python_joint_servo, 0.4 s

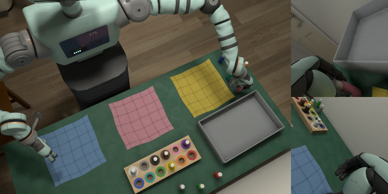R joints 5 71 1 136 81 -85 56, 385 -305 172, 0 0 -100, 97 26 0, 36, tips 13 15 104, 18 64 105, 3 64 105. L joints 41 85 -64 79 66 -53 98, 469 619 51, 0 0 -100, -58 -82 0, 17, tips 13 -22 104, 18 -52 105, 4 -53 105. Torso joints 256. Base. Camera 682 -45 1152, -32 17 -93, 45 89 1
right.servo_j([0.086, 1.235, 0.016, 2.381, 1.420, -1.482, 0.980])
right.gripper.move(0.036)
right.move_thumb(0.013, 0.015, 0.104)
right.move_index(0.018, 0.064, 0.105)
right.move_middle(0.003, 0.064, 0.105)
left.servo_j([0.720, 1.492, -1.122, 1.372, 1.145, -0.928, 1.718])
left.gripper.move(0.017)
left.move_thumb(0.013, -0.022, 0.104)
left.move_index(0.018, -0.052, 0.105)
left.move_middle(0.004, -0.053, 0.105)
torso.move(0.256)
base.move(0.000, 0.000, 0.000)

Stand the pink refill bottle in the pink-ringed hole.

right.servo_j([0.085, 1.234, 0.017, 2.382, 1.420, -1.481, 0.979])
right.gripper.move(0.037)
right.move_thumb(0.013, 0.014, 0.105)
left.servo_j([0.757, 1.581, -1.092, 1.454, 1.239, -1.002, 1.692])
left.gripper.move(0.003)
left.move_thumb(0.014, -0.033, 0.102)
left.move_index(0.017, -0.044, 0.103)
left.move_middle(0.004, -0.050, 0.104)
